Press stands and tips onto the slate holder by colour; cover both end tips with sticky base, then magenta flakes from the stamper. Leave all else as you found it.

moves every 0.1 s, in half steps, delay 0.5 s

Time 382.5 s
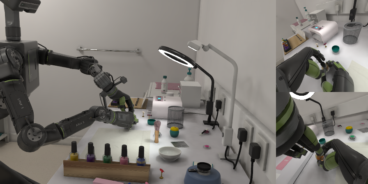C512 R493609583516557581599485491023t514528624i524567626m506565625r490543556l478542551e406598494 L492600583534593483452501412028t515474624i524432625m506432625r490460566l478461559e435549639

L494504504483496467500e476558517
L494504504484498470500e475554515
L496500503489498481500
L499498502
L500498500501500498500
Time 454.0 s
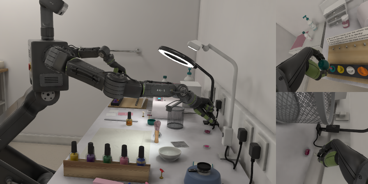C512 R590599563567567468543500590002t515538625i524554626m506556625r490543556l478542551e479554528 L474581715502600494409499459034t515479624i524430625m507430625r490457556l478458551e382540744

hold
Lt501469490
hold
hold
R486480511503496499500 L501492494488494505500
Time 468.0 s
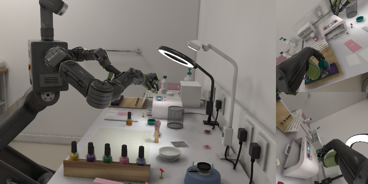C512 R527576618563572529520449584002t515538624i524554626m506556625r490543556l478542551e465560513 L470584673500600493400500499034t516479624i524430626m506430625r490457556l478458551e399543739

R496498503 L498498504t501469490
hold
hold
hold
L496518500500498500500
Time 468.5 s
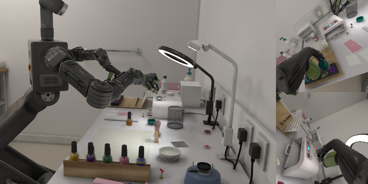C512 R527576618563572529520449584002t515538624i524554626m506556625r490543556l478542551e465560513 L470584673500600493400500499034t516479624i524430626m506430625r490457556l478458551e399543739

L494536499500494500500
L496536500
L497526501501496498500
L497520501
L496514500500500500500
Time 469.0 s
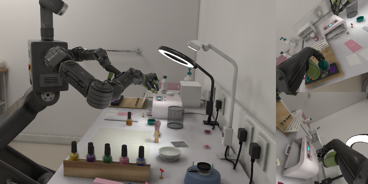C512 R527576618563572529520449584002t515538624i524554626m506556625r490543556l478542551e465560513 L470584674500600493400500499034t515479624i524430626m506430625r490457556l478458551e399543739

L498506499
hold
hold
L497506501
hold
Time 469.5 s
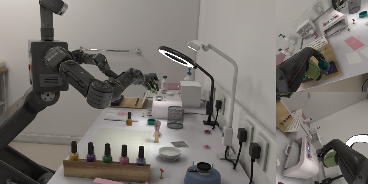C512 R527576618563572529520449584002t515538624i524554626m506556625r490543556l478542551e465560513 L470592674501600494400501495034t515479624i524430626m506430625r490457556l478458551e399547739

hold
L493506505490500488500
L488506507480500477500t501470491
L484506510474500472500
L486506511474500472500
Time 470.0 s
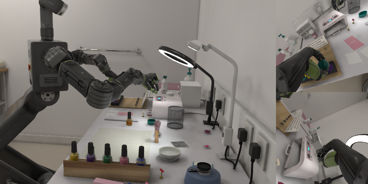C512 R527576618563572529520449584002t515538624i524554626m506556625r490543556l478542551e465560513 L470592674501600494400501495034t515479624i524430626m506430625r490457556l478458551e399548739

L486508511474500472500
L487508509476500473500
L487508509476500473500t503469490
L488510507476500473500
L491508505484502483500
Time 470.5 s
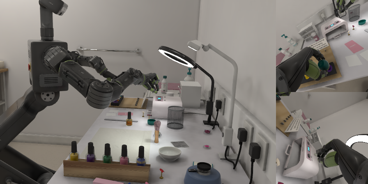C512 R527576618563572529520449584002t515538624i524554626m506556625r490543556l478542551e465560513 L469592675514597482401514494034t514479624i524430626m506430625r490457556l478458551e387551742

hold
hold
L501500498502498501500
R500498500 L506496496510498512500e531486504
L511494492520500523500
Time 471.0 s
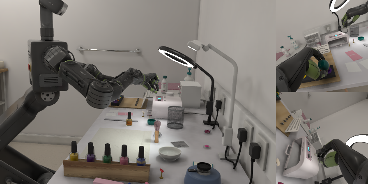C512 R527576618563572529520449584002t515538624i524554626m506556625r490543556l478542551e465560513 L467593676538584461408536488034t514479624i524430626m506430625r490457556l478458551e368556743

Rt502515495i498490496 L512494490524500527500
L512496490526500528500
L512496488525500530500
L512498488525500530500
L512500490525500530500
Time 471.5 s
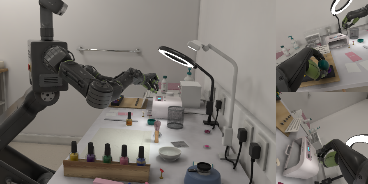C512 R527576618563572529520449584002t515538624i524554626m506556625r490543556l478542551e466560513 L466594677539583460408537488034t514479624i524430626m506430625r490457556l478458551e368555743

L512500490525500530500
L512502490525500530500e585472472
L512502490526500528500e584470465
L512504490526500528500
L512506490525500530500
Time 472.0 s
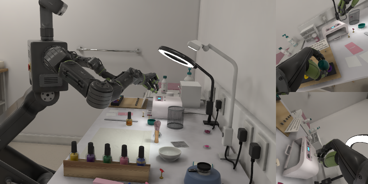C512 R527575618563572529520449584002t514538624i524553625m506556625r490543556l478542551e466561513 L468592675514597482401513494034t514479624i524430626m506430625r490457556l478458551e388550742

L509506491525500530500
L509506491526500528500
L508508493526500528500
L505508494524500527500
L502504496514500518500
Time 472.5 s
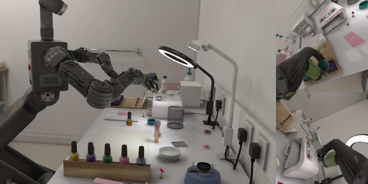C512 R527575618563572529520449584002t514538624i524553625m506556625r490543556l478542551e466560513 L471592673488599505401488495034t514479624i524430626m506430625r490457556l478458551e409543734

L497502501505500507500
hold
L495500502499500497500
L495492502495500493500
L494482504488500488500
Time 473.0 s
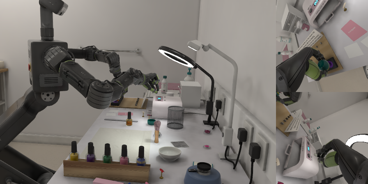C512 R527576618563572529520449584002t514538624i524553625m506556625r490543556l478542551e466560513 L473593671463589527407465489034t514479624i524430626m506430625r490457556l478458551e426539721

L492472507483500480500
L488466510480500477500
L488466512479500474500e448494543
L488466512479500474500
L488468512478500476500
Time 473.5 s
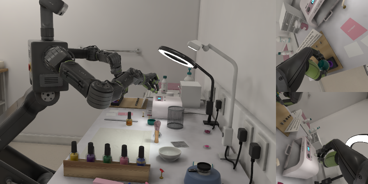C512 R527576618563572529520449584002t514538624i524553625m506556625r490543556l478542551e466560513 L473593671462588528407464489034t514479624i524430626m506430625r490457556l478458551e426539720

L487470509478500476500
L488470512478500476500
L488472510481500480500t504469490
L492482507488500488500
Rt503516495m500495498
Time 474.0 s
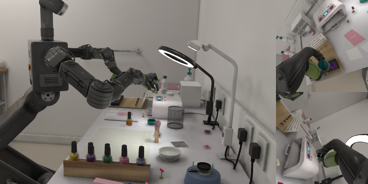C512 R527576618563572529520449584002t514538624i524553625m506556625r490543556l478542551e466560513 L471586672480597513402480493034t514479624i524430626m506430625r490457556l478458551e414538731

hold
L498500499500500500500
hold
hold
hold
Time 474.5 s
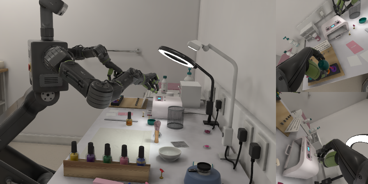C512 R527576618563572529520449584002t514538624i524553625m506556625r490543556l478542551e466560513 L469578674500600494400500495034t514479624i524430626m506430625r490457556l478458551e400540739

hold
L496518498
L495540497
L492552498
L492550498
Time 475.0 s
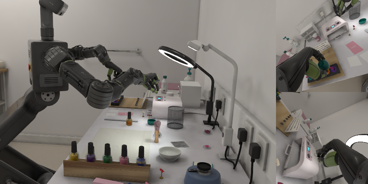C512 R527576618563572529520449584002t514538625i524553625m506556625r490543556l478542551e466560513 L470579674501600494400500495034t514479624i524430626m506430625r490457556l478458551e400540739

L494538499
L496524500
L497516501
Rt504516495m500494497 L498514499
L500510500
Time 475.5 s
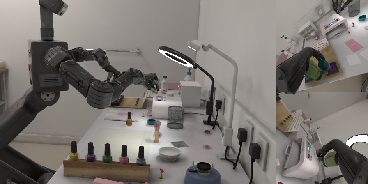C512 R527576618563572529520449584002t514538625i524553625m506556625r490543556l478542551e466560513 L469586674501600494400500495034t514479624i524430626m506430625r490457556l478458551e399544739

hold
hold
L499506502m501514495
L499490502
L499472502e503478504
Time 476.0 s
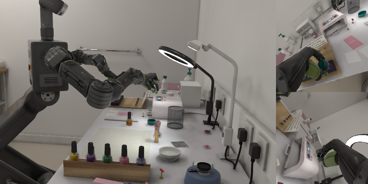C512 R527575618563572529520449584002t515538625i524553625m506556625r490543556l478542551e466560513 L468592674501600493400501495034t514479624i524430626m506431625r490457556l478458551e398548739

L500450500
L497440501
L497446501
L497460501
L497476501
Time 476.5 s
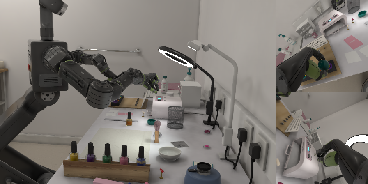C512 R527576618563572529520449584002t515538625i524554625m506556625r490543556l478542551e466560513 L468592674501600493400500495034t514479624i524431625m507430625r490457556l478458551e398548739

hold
hold
L498498499
hold
hold
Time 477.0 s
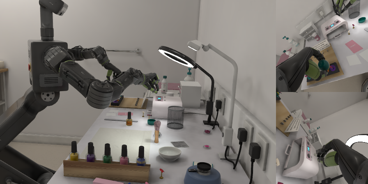C512 R527576618563572529520449584002t515538625i524554625m506556625r490543556l478542551e466560513 L468581674501600494400500495034t514479624i524431626m507430625r490457556l478458551e399541739

hold
R513498482505510504500 L504492500488492507500
R529498463509520509500 L510484498476486513500
R540498450513528511500 L513478495472484515500
R542498447514530511500 L513480495472484517500
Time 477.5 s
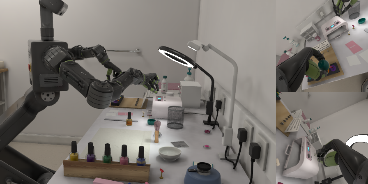C512 R527576618563572529520449584002t515538625i524554625m506556625r490543556l478542551e466560513 L468579674501600494400500495034t514479624i524431626m507430625r490457556l478458551e399540739

R542498445514532511500 L512480497472484517500
R545496444514532511500 L511482496472484515500t505468490m499515494
R545496444514532511500 L511482496474484516500
R545498444514532511500e497498496 L511482496474484516500
R545498444514532511500e499498497 L511482496472484515500
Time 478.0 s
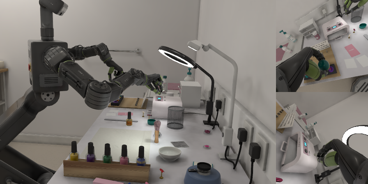C512 R533576612563574525533446577002t515538625i524554625m506556625r490543556l478542551e463561511 L470576673494598480401491488034t514479624i524431626m507430625r490457556l478458551e400540739

R543496443514532513500e501504503 L511482496472484515500
R542498445514530513500e502508505 L511482496472484517500
R543502448514530511500e505510509 L511484496472484517500
R542508451514532511500 L511484496472484515500
R540512455516532512500 L511482496472484515500
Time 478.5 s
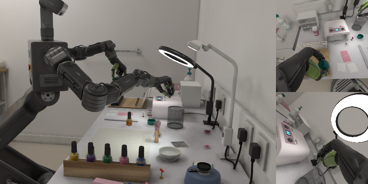C512 R545576596560578518559442556002t515538625i524554625m506556625r490543556l478542551e461562510 L473571671484588455407471478034t516479624i524430626m507431625r490457556l478458551e402541738

R538516458516532512500 L509482495472484515500
R536520462514530511500 L509484495472484517500t502468490e504504497
R535524464514530511500 L509484495472484517500
R535526466514532511500 L509484495474484516500
R529528472514530513500t504518493m499494497 L509484495474484516500
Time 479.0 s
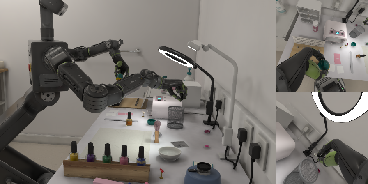C512 R557577581554583512578444528002t515538625i524554625m506556625r490543556l478542551e462564511 L477566669480570431416451475034t516479624i524430626m507431625r490457556l478458551e403543737

R525522477514528511500t504517494 L507484495472484515500
R519516480515530510500 L507484495472482517500
R514514485515530510500t503516494 L507484495472484517500
R512514488515530510500 L508484493472484515500
R512514488515532510500 L508484493472484515500
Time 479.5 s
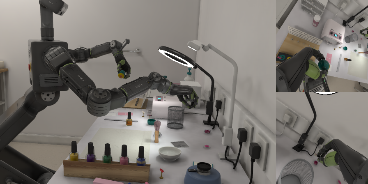C512 R567584571547587510588453496002t515538625i524554625m506556625r490543556l478542551e465569518 L480561666482547413429433478034t516479624i524430626m507431625r490457556l478458551e404544736

R512514488518532509500 L508484493472484515500
R512514488518530509500 L508484493472484515500
R510514489517530511500 L506482492472484515500
R510514489517530511500 L506484492472484517500
R512514488516532508500 L506484492472484517500
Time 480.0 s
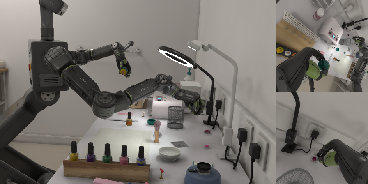C512 R573590565541591512587465466002t515538625i524554626m506556625r490543556l478542551e469574526 L483556664491521403444418488034t516479624i524430626m507431625r490457556l478458551e404548736

R512516488516532508500 L507484490472484515500
R512516488517530511500 L507482490472484515500
R511516487517530511500 L504484491475486515500
R511514487517530511500 L503488495484490510500e495502502
R510514489515528510500
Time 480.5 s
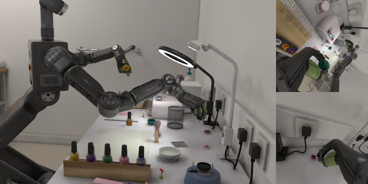C512 R576595562536592516576481438002t515538625i524554626m506556625r490543556l478542551e473576536 L486551662504495400459409503034t516479624i524430626m507431625r490457556l478458551e403552735

R504506495509518504500 L497498501
hold
hold
hold
R498498499
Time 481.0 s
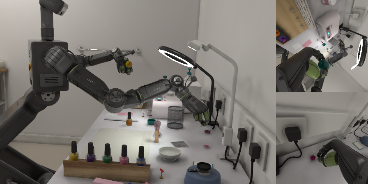C512 R579600560533592521558498419002t515538625i524554626m506556625r490543556l478542551e478573546 L489547660518475405469407519034t516479624i524430626m507431625r490457556l478458551e401555735

hold
hold
hold
R500512500500498500500
R502528501498496499500
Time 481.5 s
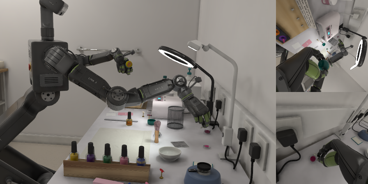C512 R581601559532592522549504413002t515538625i524554626m506556625r490543556l478542551e480572548 L489547660520474405470407519034t516479624i524430626m507431625r490457556l478458551e401555735

R502534501499496497500e495506496
R500528500499496497500e495506496
R499518497e498504499
R499512502
R497506501
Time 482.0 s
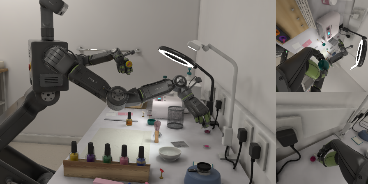C512 R581603558532592522549504413002t515538625i524554626m506556625r490543556l478542551e480572548 L489547660519474405470406519034t516479624i524430626m507431625r490457556l478458551e401555735

hold
Rt502518493i497489495
Rt502517494i497490496m500495498
Rt502518493i497489495
Rt503520492m500493497
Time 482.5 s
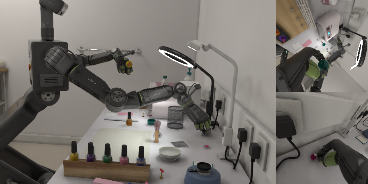C512 R582610558532592523552503415002t515538625i524554626m506556625r490543556l478542551e479574548 L489547660519475405470406519034t516479624i524430626m507431625r490457556l478458551e401555735

Rt502510497i498494498m500497499 Lt501468490
Rt501500500i500500501m499500500
Rt500498500i500502500m500502500
Rt500496500i500504499m500505500
Rt500493500i500509499m500509501r500499502l500499501
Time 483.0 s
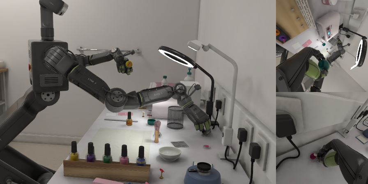C512 R581610559532592522552503415002t515538625i524554625m506556625r490543556l478542551e479574548 L489547660519474405470407519034t516479624i524430626m507431625r490457556l478458551e401555735

Rt500493499m500510501r500496504l501497503
Rt500496499i500505500m500510501r500499505l501498505
Rm500508501r500499503l500499504 Lt504469490
R498486499t500501500i499500500m501506501r500501505l500500502
R495464497l500500503
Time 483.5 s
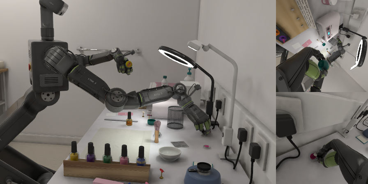C512 R581610559532592523552503415005t515536625i524555626m506557624r490543556l478542551e479574548 L489547660519474405470407519034t514479624i524430626m507430625r490457556l478458551e401555735

R490444497502498496500t500494500i500507500m500505500
R479436497504496493500m500501500r500500502l500500503
R466438497507492486500m500499500
R453444501513488478500i500502500m500498500r500499501
R444448501515484474500r500499501l501500501
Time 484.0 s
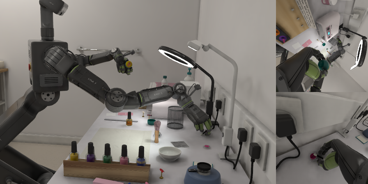C512 R581610559532592522552503415021t515530624i524563625m506569625r490541561l478539555e479574548 L489547660519474405470407519034t514479624i524430626m507430625r490457556l478458551e401555735

R441448502516482472500
R443450508517482470500t500492500i500508500m500507500
R444456515517484470500
R444462528513480478500e450512456
R442466545511474487500e464502465
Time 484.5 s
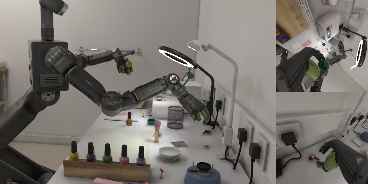C512 R576596558538588527555502417031t515524624i524570625m507571625r490541565l478539559e473577538 L489547660519474405470407519034t515479624i524430626m507430625r490457556l478458551e401555735

R441472562507470495500m500501500e476500477
R440478573504468495500e482504487
R439482579504468495500e486506493
R439484579506468496500e489506495
R439484579506468496500e492504498
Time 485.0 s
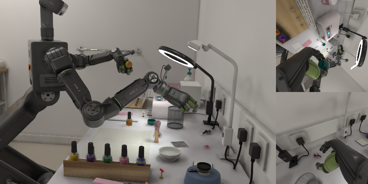C512 R560582562554570548569496428045t515517624i524577625m507577625r490540566l479539560e457583522 L489547660519475405470406519034t515479624i524430626m507430625r490457556l478458551e401555735

R441484580504468495500
R441482580504468495500
R441484580506468496500
R441482580506468496500 L497498501
R441482580506466496500
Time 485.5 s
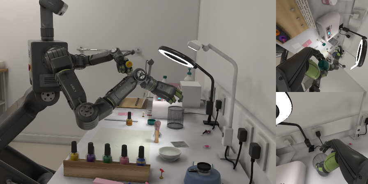C512 R544577581541564565586496449047t515516624i524578625m507578625r490540566l479539560e452584519 L489547660519474405470406519034t515479624i524430626m507430625r490457556l478458551e401555735

R441482580504466495500
R439484579504468495500e517502520
R441478576507470495500t500493500i500507500m500507500
R443470570510470494500 Lt505468490
R448460561513474495500
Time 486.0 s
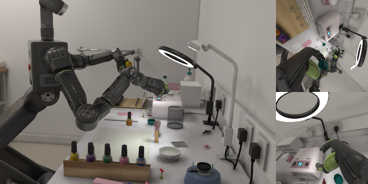C512 R530573601525560576596494473047t515516624i524578625m507578625r490540566l479539560e452586521 L489547660519474405470407519034t515479624i524430626m507430625r490457556l478458551e401555735

R451452550519478494500
R455444542523480494500
R455442538523482494500
R456440536523484494500
R457438537523482494500
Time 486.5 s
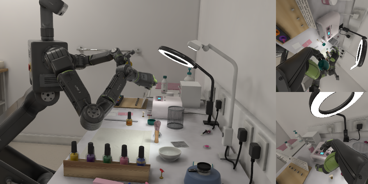C512 R512567624502554584599490504056t515511624i524583625m507583625r490540566l479539560e456587527 L489547660519474405470407519034t515479624i524430626m507430625r490457556l478458551e401555735

R461444534521484494500 Lt502469490
R469454527518488495500
R479470516512492497500
R488486505
R496496500
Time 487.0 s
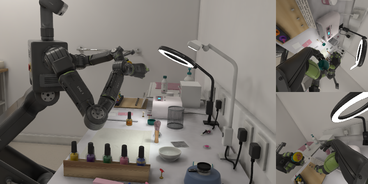C512 R501554636490540591597482518060t515509624i524585625m507584625r490540566l479539560e459590534 L489547660519474405470407519034t516479624i524430626m507430625r490457556l478458551e401555735

hold
hold
hold
hold
hold
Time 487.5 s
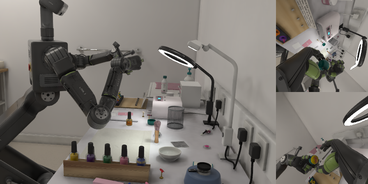C512 R493542643481526595593475526060t515509624i524585625m507584625r490540566l479539560e461591540 L489547660519474405470407519034t516479624i524430626m507430625r490457556l478458551e401555735

R494506517503504499500
R488514534505508498500
R485516544505508498500
R485514544503506499500
R490510539
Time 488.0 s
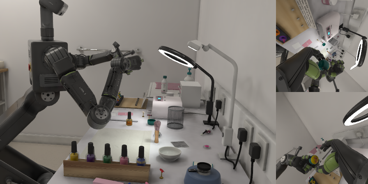C512 R493542643481526595593475526060t515509624i524585625m507584625r490540566l479539560e461591540 L489547660519474405470407519034t516479624i524430626m507430625r490457556l478458551e401555735

R492508534
R497502521
hold
R497498501502500501500
Rt500506500i500495500m500495500
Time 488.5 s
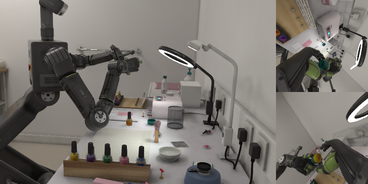C512 R491545651486523596594474520061t515509624i524585625m507584625r490540566l479539560e457598551 L489547660519474405470407519034t516479624i524430626m507430625r490457556l478458551e401555735

R497500501
R500498500500500500500t500506500i500495500m500495500
Rt500504500i500495500m500495500 Lt501469490m499514495
Rt500504500i500495500m500495500
Ri500495500m500495500
